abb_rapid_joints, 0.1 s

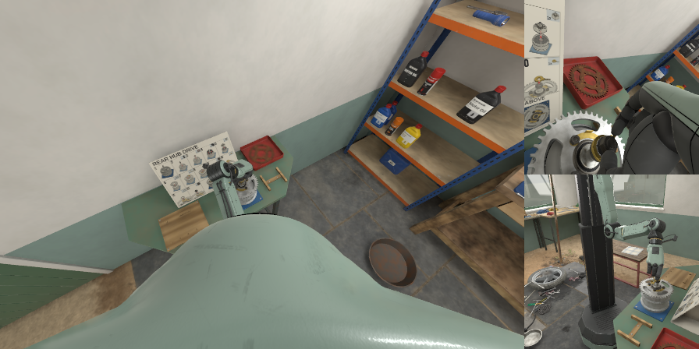R joints -19 6 105 -30 -89 51, 577 73 197, -1 0 -100, 79 -61 -1, 15, tips 22 32 129, 23 78 131, 8 54 76, -14 52 68. Torso joints 827. Base. Head -3 58. Camera 97 -4 992, 53 -3 -85, -5 -100 0
MoveAbsJ [-19.0,6.3,104.6,-30.2,-89.4,51.2], vmax, fine, tool0;
g_MoveTo 15.1;
Set_thumb [21.8,32.0,128.7];
Set_index [23.1,78.0,131.1];
Set_middle [8.2,54.4,76.5];
Set_ring [-13.6,52.0,68.0];
Set_torso [826.5];
Set_base [0.0,0.0,0.0];
Set_head [-3.1,58.1];

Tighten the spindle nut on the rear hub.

MoveAbsJ [-14.6,2.9,108.5,-20.4,-80.5,32.9], vmax, fine, tool0;
g_MoveTo 15.9;
Set_thumb [21.8,31.8,128.9];
Set_index [23.2,79.4,130.6];
Set_middle [8.2,53.4,81.0];
Set_ring [-13.7,50.5,72.0];
